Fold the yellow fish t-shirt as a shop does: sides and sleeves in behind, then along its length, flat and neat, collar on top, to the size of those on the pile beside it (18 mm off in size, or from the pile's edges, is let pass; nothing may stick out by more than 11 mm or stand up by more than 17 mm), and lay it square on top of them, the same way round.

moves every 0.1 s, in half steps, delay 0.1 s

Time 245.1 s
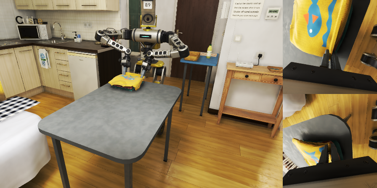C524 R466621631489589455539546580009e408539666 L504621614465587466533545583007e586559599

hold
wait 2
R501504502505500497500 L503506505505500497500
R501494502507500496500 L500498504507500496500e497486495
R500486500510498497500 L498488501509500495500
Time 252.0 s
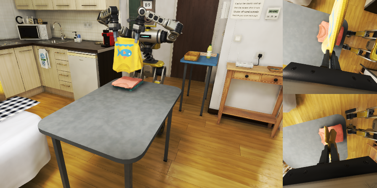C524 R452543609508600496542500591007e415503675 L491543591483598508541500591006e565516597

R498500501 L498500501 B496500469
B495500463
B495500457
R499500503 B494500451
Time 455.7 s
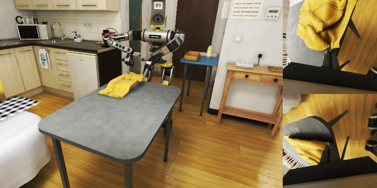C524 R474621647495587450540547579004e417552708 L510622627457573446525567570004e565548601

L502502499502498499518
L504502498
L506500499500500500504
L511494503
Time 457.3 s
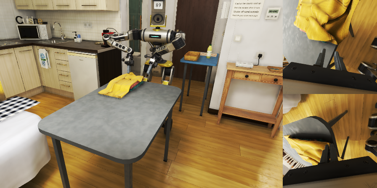C524 R474622647495587451540547579004e417552708 L519615628462581455518554582029e578541597

L510476484521482503500
L508474480522480504500
L506474477524480503500
L502472472524478503500
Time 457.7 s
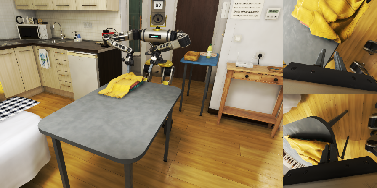C524 R474621647495587450540547579004e417552708 L521609624465586464505540591029e589537595

L501472470524478503500
L498474470524478503500
L495476469525478505500e539482505
L494482471527476504500
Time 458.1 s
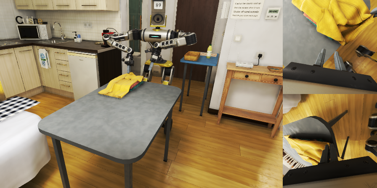C524 R474621647495587450540547579004e417552708 L521603618468591475488523597029e599533596

L495486473524474503500
L494490471522470500500
L494490471522468500500
L494492471521468501500
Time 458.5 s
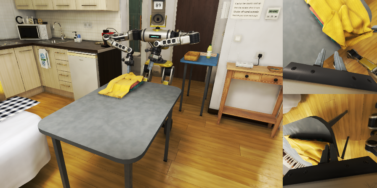C524 R474621647495587450540547579004e417552708 L520600611471595487465502594029e603533596

L493492470520468499500
L492492471520470499500
L490492471521470501500
L490494471520472499500
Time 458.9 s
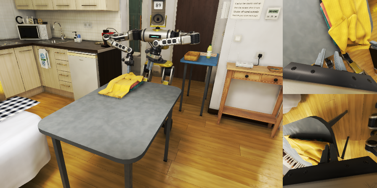C524 R474621647495587450540547579004e417552708 L518599605474596494446490584029e603534596

L488496472518472500500
L486496473516474501500
L488496472516474501500
L489496474516476501500
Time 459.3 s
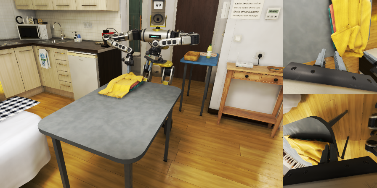C524 R474621647495587450540547579004e417552708 L515597599474597502430480569029e601536596

L488498477515478499500
L487498480513480500500e486498498
L487498480512480501500
L490498480511482499500
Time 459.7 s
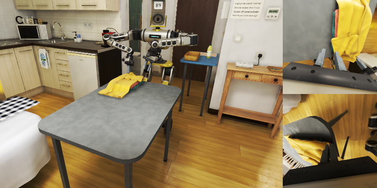C524 R474621647495587450540547579004e417552708 L513597594473596509420473554029e599536596

L491500482511486499500
L490498485509486500500
L493498486507488501500
L496500493
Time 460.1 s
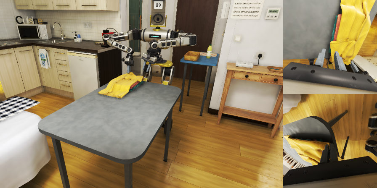C524 R474622647495587451540547579004e417552708 L511597590473595513414470542029e596537595

hold
L498500501500500500500
L500500500
L500502500
L500506500502500504500
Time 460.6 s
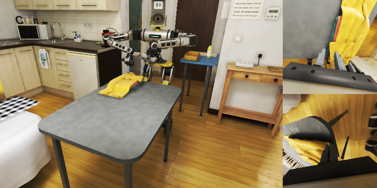C524 R474621647495587450540547579004e417552708 L510597590472595514414469540029e596537595

L499512503504500507500
L499518503504500512500
L497520504505500513503
L496524505506500512500
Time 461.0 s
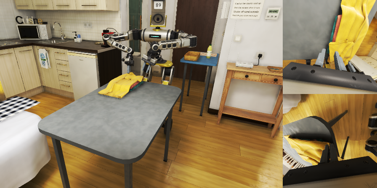C524 R474621647495587450540547579004e417552708 L510600590465592516416461539032e599541596

L494526505507500514500
L494528505507500519500
L494528505508500521500
L492528506508500521500
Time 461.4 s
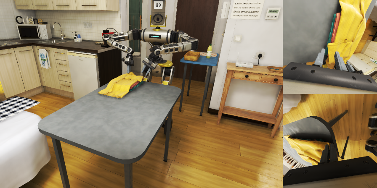C524 R474621647495587450540547579004e417552708 L509606591455587521421451537032e603548597

L490526507510500520500
L490526507509500518500
L489524505506498517500
L490524507505500513500
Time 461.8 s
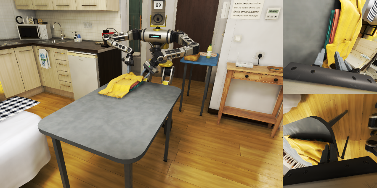C524 R474621647495587450540547579004e417552708 L507611593444578526429438533032e606555598

L490524507504500507500
L486522507503500505500
L486520507503500505500
L488518508502500504500
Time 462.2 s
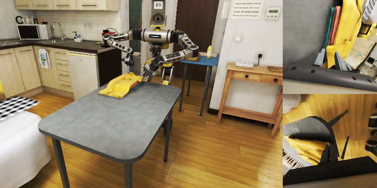C524 R474621647495587450540547579004e417552708 L504616594439574529433433531032e605560599

L488516506502500504500
L488514506502500504500
L488510506502500504500
L489508505
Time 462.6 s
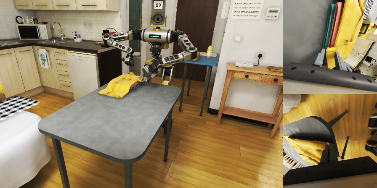C524 R474621647495587450540547579004e417552708 L501619596437572530435430530032e603563600

L491506505501500502500
hold
hold
L500500500500500500490
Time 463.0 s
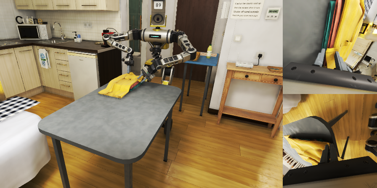C524 R474621647495587450540547579004e417552708 L500621597436571530436429530032e602564600

hold
hold
hold
L500500500500500500490
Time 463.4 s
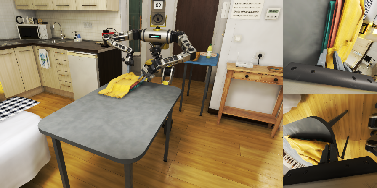C524 R474621647495587450540547579004e417552708 L500621597436571530436429530022e602564600

hold
hold
hold
L500500500500500500494
L500500500500500500494
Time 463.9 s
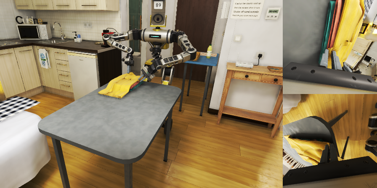C524 R474621647495587450540547579004e417552708 L500621597436571530436429530003e602564600

hold
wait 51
L499494503497500499500
L497486504495502496500
L496482505494502492500
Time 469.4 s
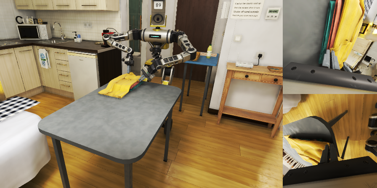C524 R474621647495587450540547579004e417552708 L500620597437572529435430531003e602562600

L493482508493502490500
L491478509493502490500
L491476509492504488500
L488476513491504487500
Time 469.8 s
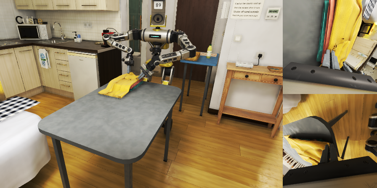C524 R474621647495587450540547579004e417552708 L498615599443577527431437535003e598556598

L485478514490504485500
L484478517489506483500
L480478519488506481500
L476480523487508480500
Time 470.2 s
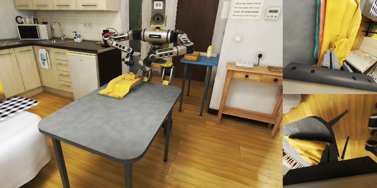C524 R474621647495587450540547579004e417552708 L495610602453586522426448543003e590549596

L473480527485508479500e433456501
L472482528484508477500e428452505
L468484530485508474500e419460512
L468492530485508474500
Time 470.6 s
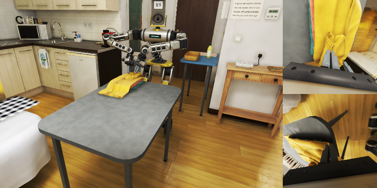C524 R474622647495587450540547579004e417552708 L489606608469594514422467552003e574540597

L469498532485510474500
R500502500 L471508531487508475500
L472512528489508474500
L472516525487508475500
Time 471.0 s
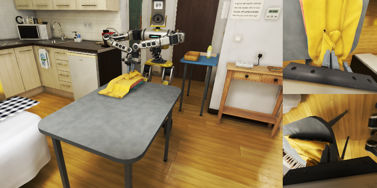C524 R474622647495587450540547579004e417552708 L482607614489599505421488560003e556537604

L474516524488508477500
L480516522490506480500
L484516517492506484500
L487516514493506486500
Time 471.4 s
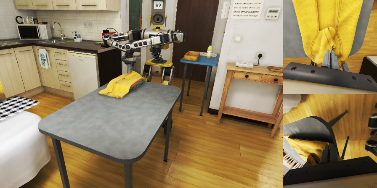C524 R474622647495587451540547579004e417552708 L477610619506600497424506564003e543538614

L488518511494504488500
L489518510496504488500
L492516506497504490500
L494514505496504493500
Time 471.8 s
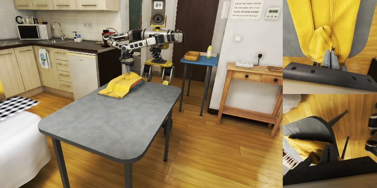C524 R474622647495587451540547579004e417552708 L475614622515599493427516566003e536542621

L496512505495502496500e489522514
L497506504498502496500
L498502501
hold
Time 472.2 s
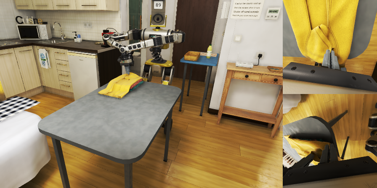C524 R474622647495587451540547579004e417551708 L474616623519598491429520567003e534545623

hold
hold
L500502500500500500511
L499502503500498500523e500510500
L497502504e503516501
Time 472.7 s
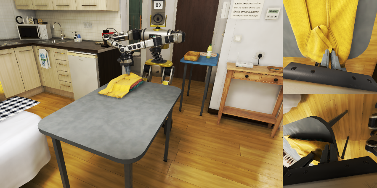C524 R474622647495587450540547579004e417552708 L474616623519598491428519567026e534545623

L497500504500500500504e503514501
L496494502e499510503
L496488502e503506501
L498484501e505500497
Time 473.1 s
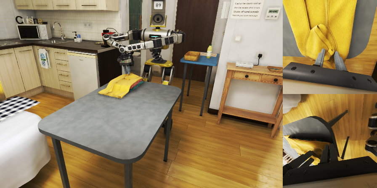C524 R474622647495587450540547579004e417552708 L473615623519598491429520567030e534548623

L500484500501502502500
L502482499502502504500
L504480498502502504500
L505480497502504504500
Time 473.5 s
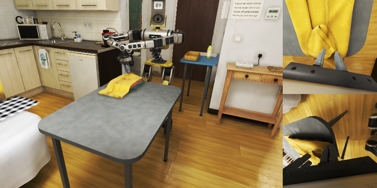C524 R474622647495587450540547579004e417552708 L474611623516598492429517568030e536546621

L506482499502504504500
L508486498502508504500
L510488497500514504500
L516488496496518506500
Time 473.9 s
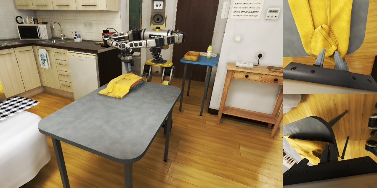C524 R474622647495587450540547579004e417552708 L475607623513599492433515573030e539544617

L521490496495522507500
L529490494495524507500
L533490494495524507500
L539492493495526507500
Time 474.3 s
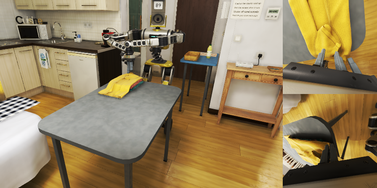C524 R474622647495587450540547579004e417552708 L481605622505599486446515583030e547541610

L542492494495528507500
L543492496495528507500
L545494500495528507500
L543496501495530507500
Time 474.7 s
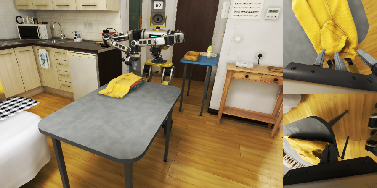C524 R474622647495587450540547579004e417552708 L491603621495598481464516592030e559538603

L539496502493530508503
L534498505492528506500
L529500508489526505500
L526502507485522505500
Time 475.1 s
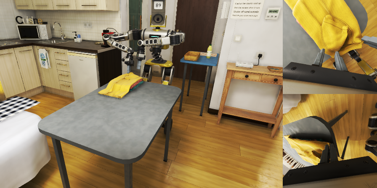C524 R474622647495587450540547579004e417552708 L498603622486596477484521596033e568537599

L524504508481520503500
L522504509483518502500
L522506509483518502500
L522510509481518503500
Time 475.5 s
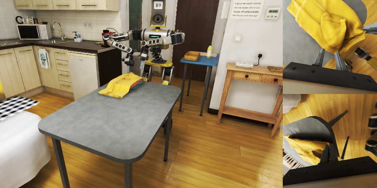C524 R474622647495587450540547579004e417552708 L503604624479592467497533594033e570535599

L521512510481518503500
L517512511483518502500
L517512511485518501500
L515512512486516503500
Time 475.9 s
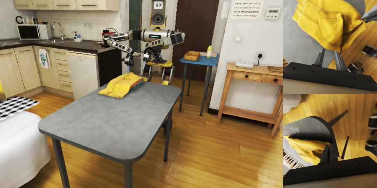C524 R474622647495587450540547579004e417552708 L508607626472587458509545589033e569535599

L515514512486514503500
L514514513486514503500
L511514512487514502500
L510514511487512500500
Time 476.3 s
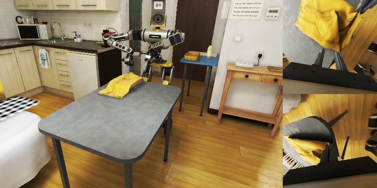C524 R474622647495587450540547579004e417552708 L511609629465581453517555582033e567537599

L510514511489512501500
L508512512490512503500
L507512510492510502500e485502505
L505510509491508500500
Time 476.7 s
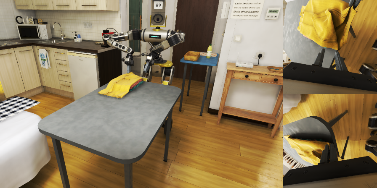C524 R474622647495587450540547579004e417552708 L512612631460577450523561576033e564538601

L504508507494506501500
L502506504496504500500
hold
L500500500500500500500
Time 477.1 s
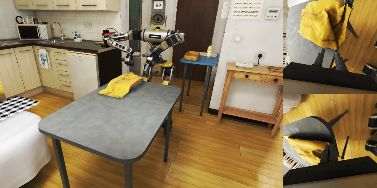C524 R474622647495587450540547579004e417552708 L513613632458575448526564572033e562539602

hold
hold
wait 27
R498500496 L499500498 B499500500
R496500493 L496500493 B497500500
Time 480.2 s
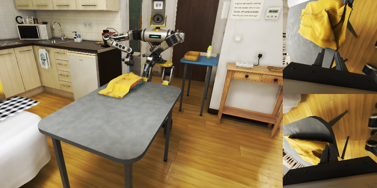C524 R474622647495587451540547579004e417552708 L513613632458575449525564573033e562539602

R495500489 L496500488 B494500500
R495500487 L495500485 B492500500
R494498483 L494500483 B490500500
R492498479 L492500479 B489500500
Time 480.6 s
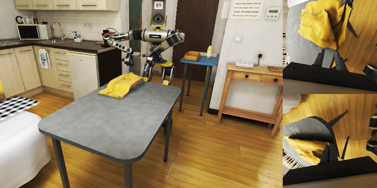C524 R474622646495587451540547579004e418551710 L513614632458575449525564573033e565538604

R490500476 L490500476 B488500500
R489500474 L489500474 B486500500
R488500472 L488500472 B485500500
R488500472 L488500472 B485500500
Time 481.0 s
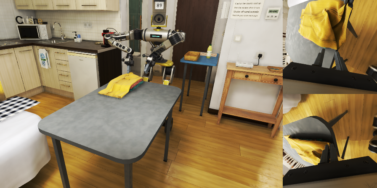C524 R474622646495587451540547579004e421550713 L513614631458575449525564573033e571536608

R487500471 L488500472 B485500500
R487500471 L487500471 B484500500
R488498472 L488498472 B484500500
R489498474 L489498474 B485500500
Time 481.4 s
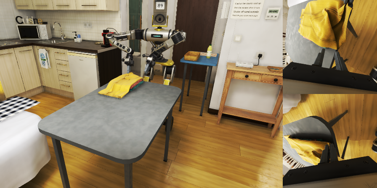C524 R474622646495587451540547579004e424550717 L513614631458575449525564573033e576535613

R490500476 L490500476e504488500 B487500500
R491500478 L490500476 B488500500
R490500480 L490500480 B489500500
R492500484e502494490 L492500484 B491500500
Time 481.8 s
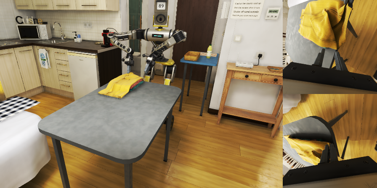C524 R474622647495587451540547579004e426550720 L513613631458575449525564573033e580533618

R495500487e502494490 L495500487 B493500500
R495500491e502498495 L497500490 B495500500
R497500495e499496498
hold
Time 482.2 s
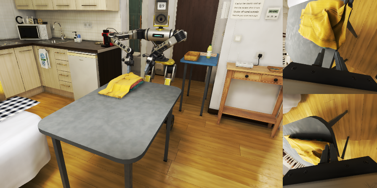C524 R474622647495587451540547579004e427549721 L513613632458575449525564573033e581532620

hold
hold
hold
hold
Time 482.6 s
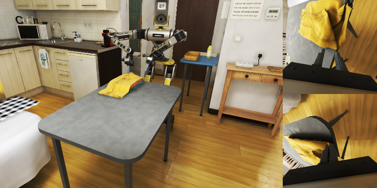C524 R474622646495587450540547579004e427548720 L513613631458575449525564573033e581532620

L502504504496500500500
L502508508490498503500
L502512513486498503500
L502514513484498504500
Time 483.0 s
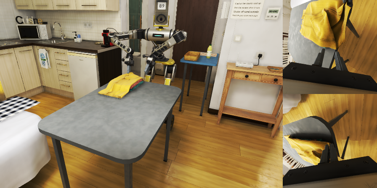C524 R474622646495587451540547579004e427548720 L513615633458571444524569569033e578535621

L502516513482498505500
L501516511479496506500
L498518505476496506500
L496520502476496506500
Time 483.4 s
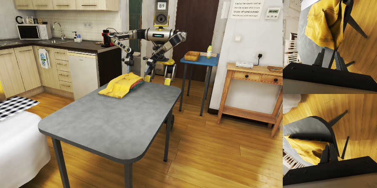C524 R474622646495587451540547579004e427548720 L513619635456559432519579558033e570543624

L496520500477496507500e455530525
L496520500479496506500e445516533
L496520500480496506500e446512534
L496516497482498505500e456512532
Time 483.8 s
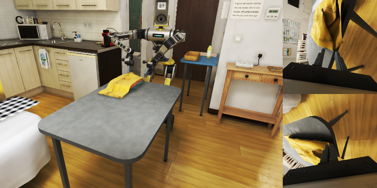C524 R474622646495587451540547579004e427548720 L512624635456544422513589543033e559548631

L496512497486498503500e470514524
L497510499488498504500e480512517
hold
L500502500
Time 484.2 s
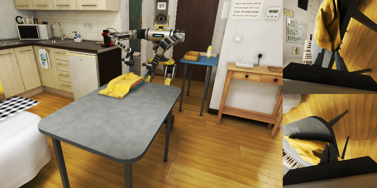C524 R474622646495587451540547579004e427548720 L512625635455537419511592536033e554551635

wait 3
L499502498
L498506496499500498505
L498508496
L498506496502500499503
